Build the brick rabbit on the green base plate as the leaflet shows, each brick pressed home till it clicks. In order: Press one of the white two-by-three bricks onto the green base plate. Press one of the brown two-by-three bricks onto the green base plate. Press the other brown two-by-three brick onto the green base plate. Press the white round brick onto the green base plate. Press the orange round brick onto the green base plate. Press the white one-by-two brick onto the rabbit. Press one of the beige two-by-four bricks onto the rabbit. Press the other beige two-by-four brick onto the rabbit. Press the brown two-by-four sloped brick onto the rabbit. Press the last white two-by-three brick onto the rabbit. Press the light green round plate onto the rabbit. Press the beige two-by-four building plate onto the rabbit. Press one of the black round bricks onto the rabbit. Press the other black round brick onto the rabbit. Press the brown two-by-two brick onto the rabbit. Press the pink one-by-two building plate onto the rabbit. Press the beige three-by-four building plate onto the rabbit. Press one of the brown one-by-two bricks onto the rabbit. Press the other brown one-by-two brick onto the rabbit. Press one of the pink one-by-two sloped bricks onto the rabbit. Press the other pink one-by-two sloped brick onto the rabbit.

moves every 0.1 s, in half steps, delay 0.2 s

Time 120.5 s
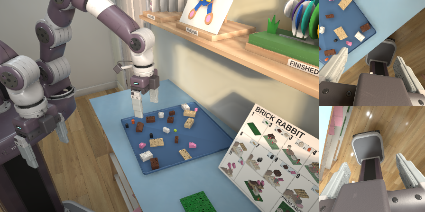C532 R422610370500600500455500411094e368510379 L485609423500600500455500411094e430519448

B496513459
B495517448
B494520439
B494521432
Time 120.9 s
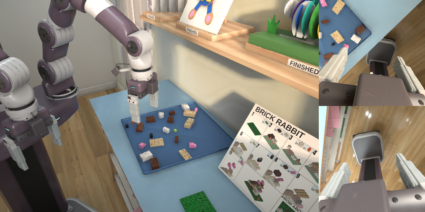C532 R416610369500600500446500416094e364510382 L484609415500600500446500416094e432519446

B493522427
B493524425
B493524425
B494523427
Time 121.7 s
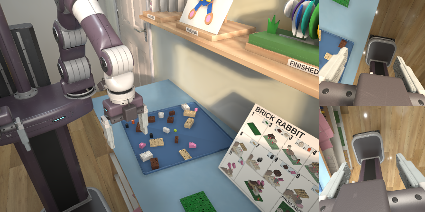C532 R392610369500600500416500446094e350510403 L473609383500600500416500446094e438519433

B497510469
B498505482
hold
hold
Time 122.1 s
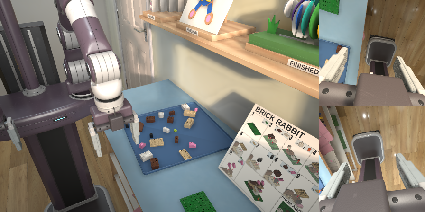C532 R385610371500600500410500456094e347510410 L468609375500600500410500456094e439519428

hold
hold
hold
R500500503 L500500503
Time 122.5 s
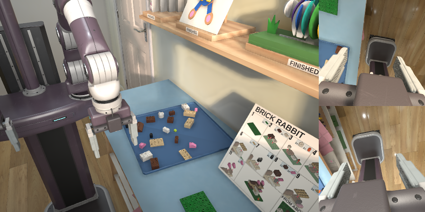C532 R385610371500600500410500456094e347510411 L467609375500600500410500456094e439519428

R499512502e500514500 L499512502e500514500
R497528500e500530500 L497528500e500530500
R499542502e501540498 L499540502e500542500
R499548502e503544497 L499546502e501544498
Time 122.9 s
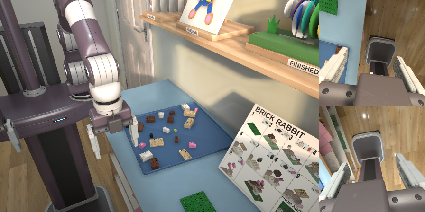C532 R385612371500600500410500456094e347511411 L467612375500600500410500456094e439520428

R497548503e503544497 L499548502e501544498
R497538503e499542502 L497540503e500542500
R499524502e495536506 L499524502e499534504
hold
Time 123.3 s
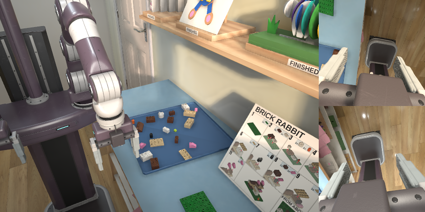C532 R385623371500600500410500456094e348520410 L467622375500600500410500456094e439530427

hold
hold
hold
hold
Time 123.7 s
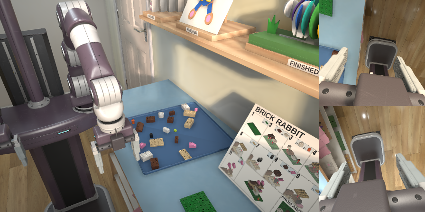C532 R385625371500600500410500456094e347525411 L467624375500600500410500456094e439534428

L503504515500492500460
L510512535500484500460
L520522561503470500463
L529530581503458500500
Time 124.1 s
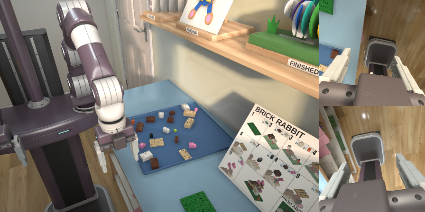C532 R385625371500600500410500456094e347525411 L468625377500600500412500453067e439534428

L532536592504452501500
L534538596504450501500
L536538598504450498500
R499500502 L535538599505448497500
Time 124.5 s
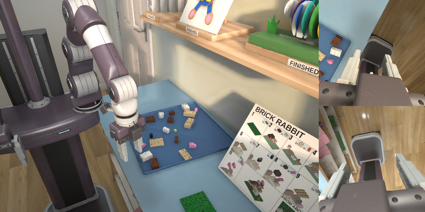C532 R385625371500600500410500456094e347525411 L474632394499600502431500428046e441532435

L535538599507448498500
L535540599507448498500
L535540599505450497500
L537538599505450497500
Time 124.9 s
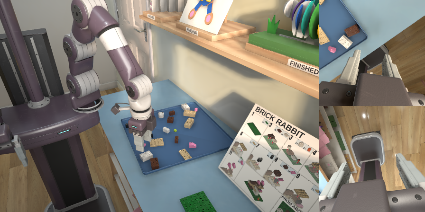C532 R385625371500600500410500456094e347525411 L481641415498600505464503407046e447532441

L535538599505448497500
L535540599507448495500
L535540599507450495500
L535538599507450495500
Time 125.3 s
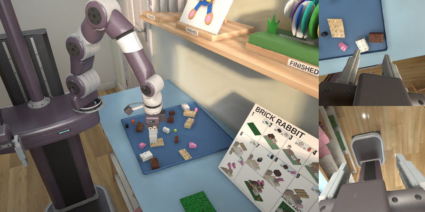C532 R385625371500600500410500456094e347525411 L489650437497600507502507400046e455535447

L536538598507448495500
L536538598507448495500
L537538599508450494500
L536538600508450494500
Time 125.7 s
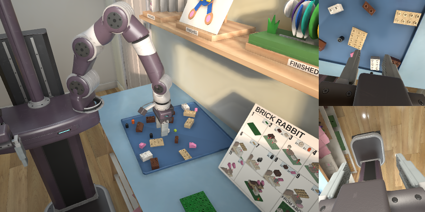C532 R385625371500600500410500456094e347525411 L496659458496600509540510409046e465540456

L536536600508448494500
L536532600508448494500
L536526600509448492500
L538522602509450492500
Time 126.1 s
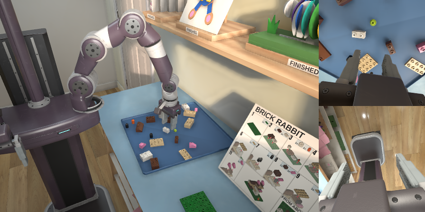C532 R385625371500600500410500456094e347525411 L504668479495599511572512432046e474548468

L538518604509450492500
L539512606509448492500
L539506606508448491500
L539504606508450491500
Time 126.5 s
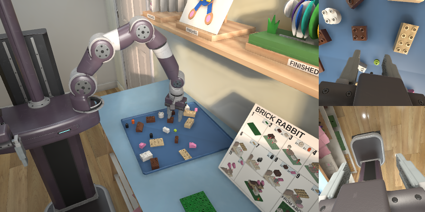C532 R385625371500600500410500456094e347525411 L512673502494599515593511465046e479557481

L539500606509450492500
L538498604509450492500
L538498602508450491500
L534500593508456491500
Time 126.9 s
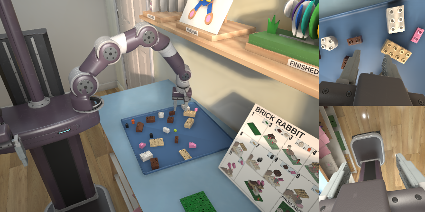C532 R385625371500600500410500456094e347525411 L520674525493598517600507503046e482565493

L525506567508468494500
L515510538505482497500
L507506516
L502500504503498497500
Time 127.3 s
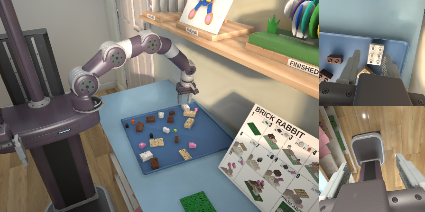C532 R385625371500600500410500456094e347525411 L526675542492598519595501531046e484576502

hold
L498498499
hold
hold
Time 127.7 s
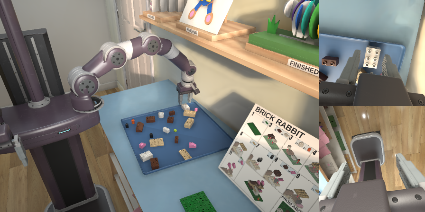C532 R385625371500600500410500456094e347525411 L527675543493598520594500533046e484577503

L498496499
hold
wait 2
L502506494
L503514490
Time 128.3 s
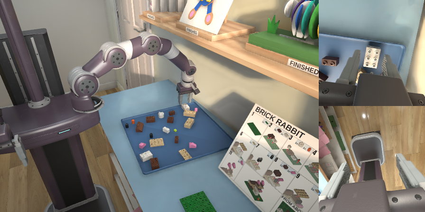C532 R385625371500600500410500456094e347525411 L527675543493598520594500533046e484577503

L503524490
L502530494
L501524496
L500512497
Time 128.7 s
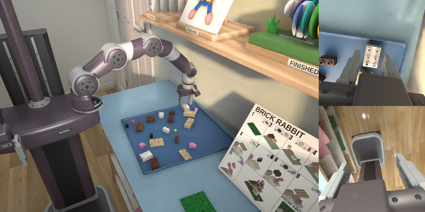C532 R385625371500600500410500456094e347525411 L528679542493598520594500533046e485580503

L498502499500502500500
hold
hold
L497498500500500500460
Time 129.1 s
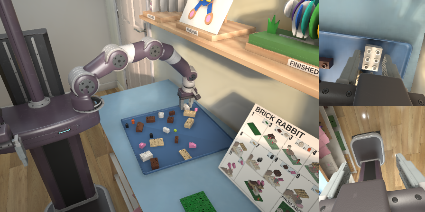C532 R385625371500600500410500456094e347525411 L528682541493598520595500533046e486583503

L499498502500500500460
L498498499500500500460
L498498499
hold
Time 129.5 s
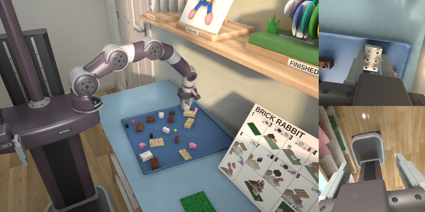C532 R385625371500600500410500456094e347525411 L528682541493598520595500532030e486583503

hold
L498482499
L499464494500502500500
L509452474496512502500
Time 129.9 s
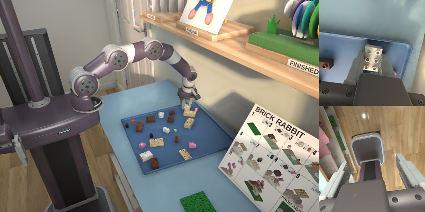C532 R385625371500600500410500456094e347525411 L528682541493598520595500532030e486583503

L519452446493526505500
L530468421492540506500
L537490403491550508500
L540500396491554505500
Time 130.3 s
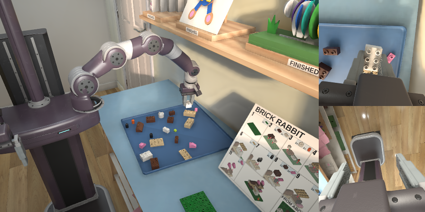C532 R385625371500600500410500456094e347525411 L531673533494598518598503519030e486576499

L539500394489554504500
L534500393489556504500
L532500393489556504500
L526500391489556504500
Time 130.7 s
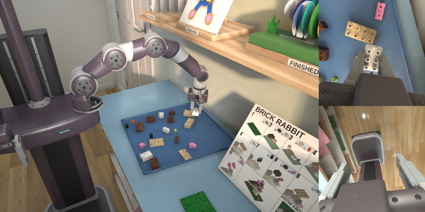C532 R385625371500600500410500456094e347525411 L540673511496599513597507478030e490575488

L518500390490556502500
L511500390490556502500
L504500389490556502500
L498500389490558499500
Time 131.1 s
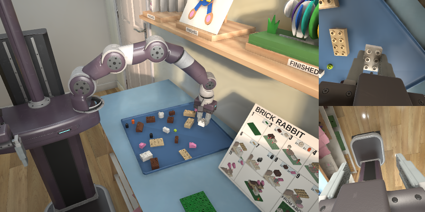C532 R385625371500600500410500456094e347525411 L546673487497600508579507439030e493575476

L494500388490556499500
L487500388491556498500
L483498389491556498500
L482498391491554498500
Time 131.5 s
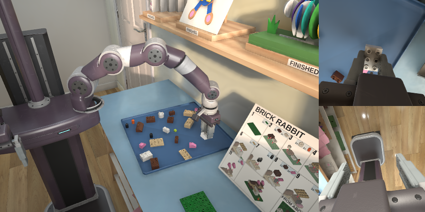C532 R385625371500600500410500456094e347525411 L546674463499600503547503412030e493573464

L482500391493554496500
L483500389493556496500
L483500389491556495500
L482500391492554494500
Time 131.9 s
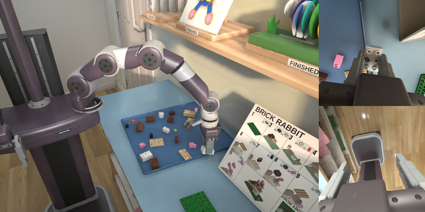C532 R385625371500600500410500456094e347525411 L543674439501600498507497400030e491572452

L482498391494554492500
L480498390494556492500
L482500391494556492500
L483498389494554492500
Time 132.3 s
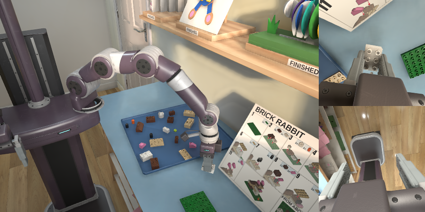C532 R385625371500600500410500456094e347525411 L540674414504600492465494406030e488573440

L483500389494554492500
L483500389493554489500
L483498389495554488500
L482498394495552488500
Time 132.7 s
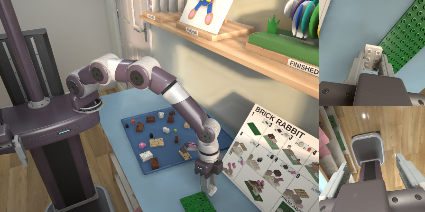C532 R385625371500600500410500456094e347525411 L536675390505599487430494429030e485578428

L484500403495548488500
L488506433496534492500
L492512462497518495500
L497508485497508497500
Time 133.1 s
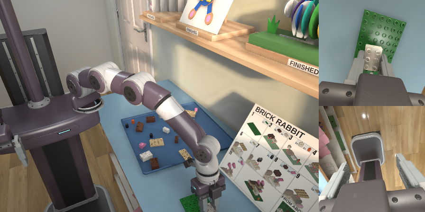C532 R385625371500600500410500456094e347525411 L533675368507598482409499459030e481586417

hold
hold
L499498502
hold
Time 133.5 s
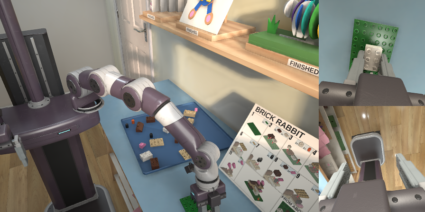C532 R385625371500600500410500456094e347525411 L533677365507598480406500465030e480590415

L497504503
L496510505
L495512506
L496512505
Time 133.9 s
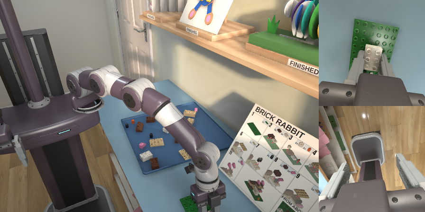C532 R385625371500600500410500456094e347525411 L533678365507598481407500465030e480591415

L497506503500500500500
hold
hold
hold
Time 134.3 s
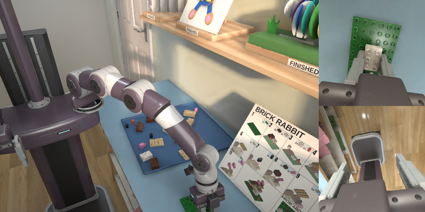C532 R385625371500600500410500456094e347525411 L533680366507598481407500464030e481592415

hold
L496496502
hold
L496496502
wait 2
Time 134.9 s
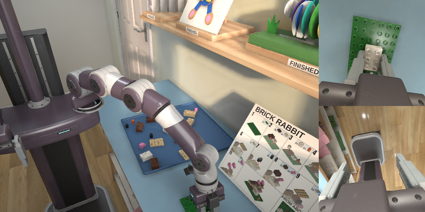C532 R385625371500600500410500456094e347525411 L532680366507598481407500464030e481592415

hold
L500506500
L501514498
L500516500
L495522503
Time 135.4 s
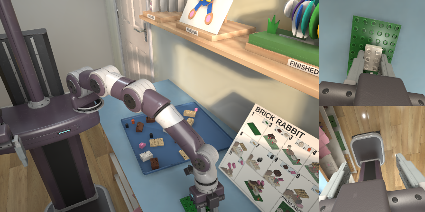C532 R385625371500600500410500456094e347525411 L532681366507598481407500465030e481592415

L495528503
L495530503
L495532503
hold
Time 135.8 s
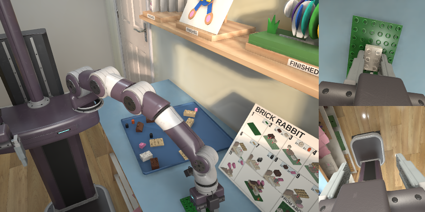C532 R384625371500600500410500456094e347525411 L533682366508598480407500464030e481594415

hold
L496518502
L496506505502498501500
L495494509500492500500
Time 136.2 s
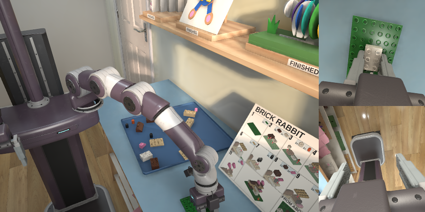C532 R384625371500600500410500456094e347525411 L533682366508598480407501464030e481595415

L495484519500486500500
L494480529500476500500
L494486539500468500500
L492494540500466500500
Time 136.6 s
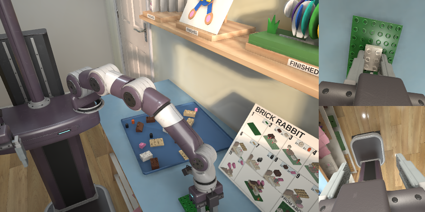C532 R385625371500600500410500456094e347525411 L533680368510598481410500457030e480590416

L494496539500466500500
L495496540500466500500
L494496542502466501500
L491496542502464501500
